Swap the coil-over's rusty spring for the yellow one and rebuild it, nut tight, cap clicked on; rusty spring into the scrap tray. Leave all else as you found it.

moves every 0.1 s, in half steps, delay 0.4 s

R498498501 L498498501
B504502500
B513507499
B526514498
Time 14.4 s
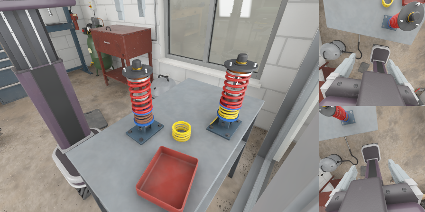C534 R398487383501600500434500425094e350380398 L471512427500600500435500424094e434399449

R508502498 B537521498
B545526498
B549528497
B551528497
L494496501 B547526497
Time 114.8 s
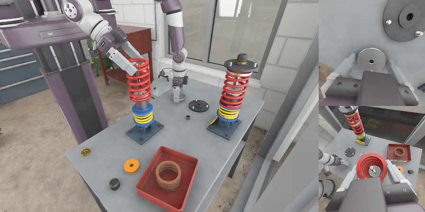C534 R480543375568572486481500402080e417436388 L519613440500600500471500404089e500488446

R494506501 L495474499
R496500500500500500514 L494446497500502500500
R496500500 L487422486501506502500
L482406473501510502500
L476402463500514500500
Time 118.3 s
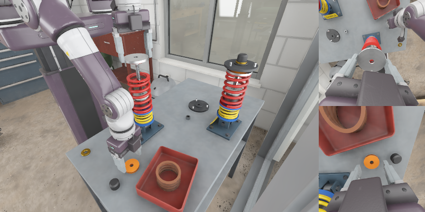C534 R470606331500600500446500416066e432496356 L479536376500600500411500454080e455429420

hold
hold
R498514501 L498506504
R498528501 L497516506
R498530504 L498520504
R499524503 L499516503
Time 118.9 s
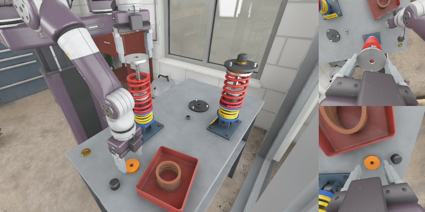C534 R470606331500600500446500416066e432497356 L479536376500600500411500454080e456429420

R497514502 L499508503
hold
hold
hold
R499498503500500500460 L498514501
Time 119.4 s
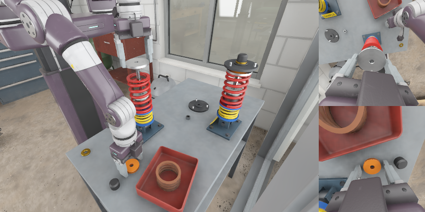C534 R470613331499600500446500416066e431504357 L479540377500600500411500454080e456431418

R499498503500500500460 L498530501
R498498501500500500460 L498538501
R498498501500500500490 L498538501
R498498501500500500490 L499532503
R499494503500500500490 L499520503
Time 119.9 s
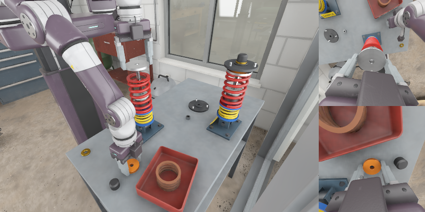C534 R470613331500600500446500416051e431505357 L478543377500600500411500454080e457432418

R499474503 L499508503
R499448503 L498502501500500500514
R499422503
R500404504500498500500
R501396509
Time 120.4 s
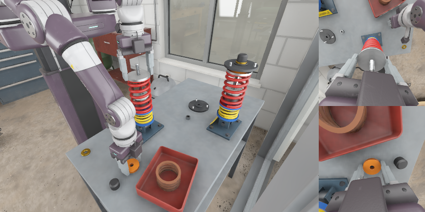C534 R470611331500600500446500416051e431502356 L478551377500600500411500454080e459438414

R500394512501498502500 L498494504
R500394516501498502500 L499472503
R502394520501496502500 L503448505
R502396524501494502500 L517428513500494500500
R504396527501494502500 L535424524500488500460
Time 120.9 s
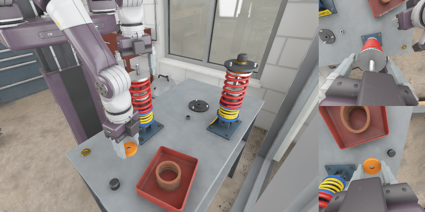C534 R471590332501600500446500416051e433481356 L478551377500600500411500454094e459438414

R506400534501492502500 L557448538500480500460
R506404538501490502500 L576482551500476500460
R508406546501490502500 L585514555500474500489
R510410552501488502500 L581538552502474499500
R510416561501484502500 L576552551502476499500
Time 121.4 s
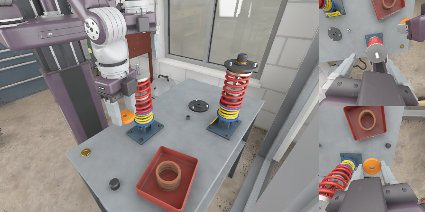C534 R472562338500600499450500413051e430456362 L484536380500600500414500449077e458429421

R511422570501482502500 L572560548501478497500
R511434579503480501500 L568568546501478497500
R514450587502478499500 L565572543501480497500
R515478589500478500500 L562576543501482497500
R513506578501480502500 L560578539499482498500
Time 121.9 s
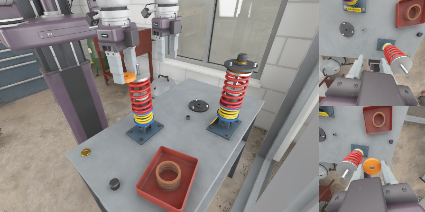C534 R474538352500600499461499408051e425438372 L506544394499600500429499430050e471433426

R507526552503486501500 L559582537499484498500
R502532524 L556584537501486497500
R500520507 L551584535501486497500
L550584534501486497500
L547584533499488498500
